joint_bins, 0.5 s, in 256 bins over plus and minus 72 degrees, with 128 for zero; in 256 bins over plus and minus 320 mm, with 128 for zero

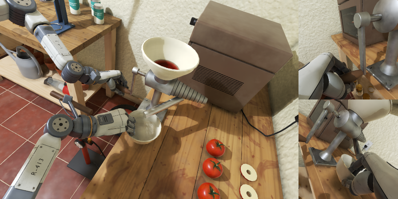R joints 42 33 -63 105 -11 -62 72, 556 -75 929, 53 3 -85, 85 4 53, 0, tips 17 40 124, 21 55 126, 5 51 124, -13 49 122, -28 58 109. L joints 80 33 -112 92 9 -61 144, 599 110 905, 51 -31 -80, -77 -57 -27, 1, tips 14 -35 123, 22 -54 125, 4 -49 123, -12 -48 121, -28 -50 109. Torso joints 595. Camera 440 -354 1421, 36 57 -74, 92 -35 18

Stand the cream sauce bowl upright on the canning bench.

128 130 130 128 129 126 128 0 128 128 128 128 128 128 128 128 128 128 128 128 128 128 128 128 128 128 128 128 128 128 0 128 128 128 128 128 128 128 128 128 128 128 128 128 128 128 128
